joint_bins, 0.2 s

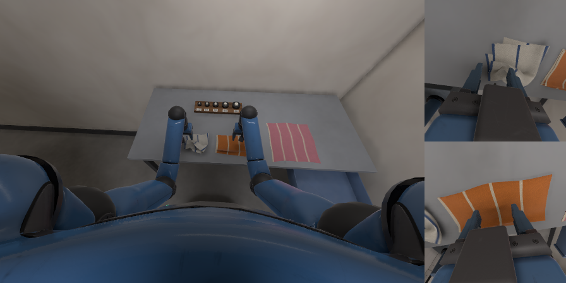R joints -9 20 90 0 -109 12, 543 -139 858, 0 0 -100, -5 -100 0, 70. L joints -4 14 100 0 -110 4, 525 183 873, 8 -1 -100, 0 -100 1, 56. Torso joints 677. Base. Camera 97 4 1586, 50 3 -87, 6 -100 0

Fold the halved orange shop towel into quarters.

126 118 127 128 139 130 189 128 128 128 128 128 128 152 128 128 128 128
